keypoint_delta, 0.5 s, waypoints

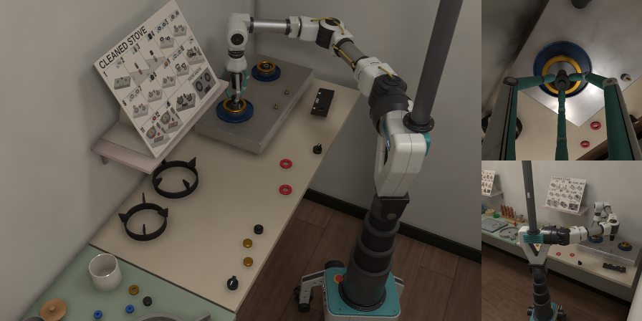R -27 1290 1661, -3 100 2, 94 4 -33, 29, tips 0 -20 199, 18 11 199, -18 11 199. Base. Camera 1434, 0 70 71, 100 0 0

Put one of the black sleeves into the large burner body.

R498506500514501495486499505t500505499i494497498m506496498 B500500500
